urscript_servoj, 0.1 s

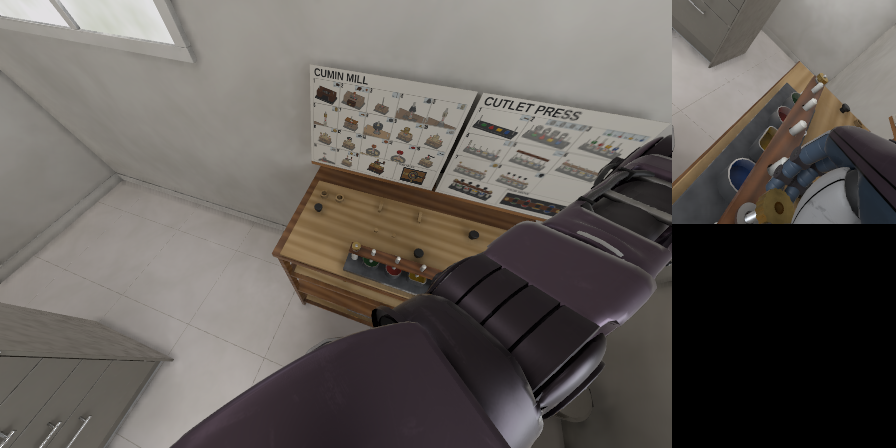R joints -21 96 -80 83 50 53 3, 98 -486 144, 0 0 -100, 76 65 0, 21, tips 13 20 105, 21 53 105, 5 54 105, -9 36 47, -18 35 43. Torso joints 917. Base. Head -30 57. Camera 110 -39 765, 47 -27 -84, -50 -87 0
servoj([-0.3592, 1.6700, -1.3923, 1.4563, 0.8649, 0.9185, 0.0528])
rq_move(190)
set_thumb([0.013, 0.020, 0.105])
set_index([0.021, 0.053, 0.105])
set_middle([0.005, 0.054, 0.105])
set_ring([-0.009, 0.036, 0.047])
set_little([-0.018, 0.035, 0.043])
set_torso([0.917])
set_base([0.000, 0.000, 0.0000])
set_head([-0.5204, 0.9994])

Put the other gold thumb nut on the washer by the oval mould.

servoj([-0.3545, 1.6405, -1.3793, 1.4303, 0.8411, 0.9026, 0.0749])
rq_move(236)
set_thumb([0.015, 0.037, 0.101])
set_index([0.019, 0.044, 0.103])
set_middle([0.005, 0.046, 0.102])
set_base([0.000, 0.000, 0.0001])
